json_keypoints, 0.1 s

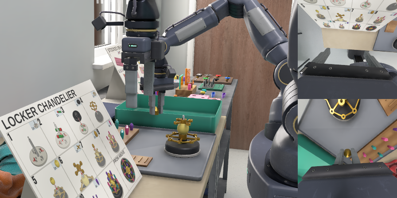R 502 -261 109, 1 0 -100, 65 76 0, 23. L 400 280 281, 0 0 -100, 0 -100 0, 110. Base. Camera 167 1071 461, 26 -94 -22, -96 -27 2
{"right": {"points": [501.4, -260.7, 228.6, 488.4, -277.2, 108.6, 516.1, -244.9, 108.7]}, "left": {"points": [400.3, 279.8, 400.8, 399.9, 214.8, 280.8, 399.9, 344.8, 280.8]}, "base": [0.0, 0.0, 0.000]}

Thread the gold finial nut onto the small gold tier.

{"right": {"points": [462.5, -227.8, 247.5, 457.4, -237.0, 127.5, 466.6, -218.8, 127.5]}, "left": {"points": [400.1, 279.8, 400.9, 399.9, 214.8, 281.0, 399.9, 344.8, 280.9]}, "base": [-0.1, -0.1, 0.000]}
